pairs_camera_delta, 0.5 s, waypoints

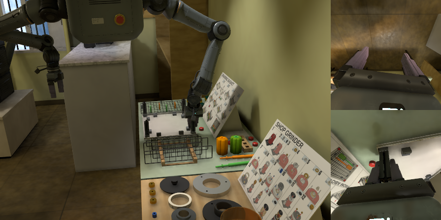R 151 78 1770, 1 72 69, -99 8 -7, 27. L -606 -96 1796, 5 94 34, 10 -34 94, 94. Base. Camera 742, -4 -94 -34

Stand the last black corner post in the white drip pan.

R: grip=+13 | L: position x=-1 y=+0 z=-1 rotation rx=+0.0 ry=+0.0 rz=+0.1
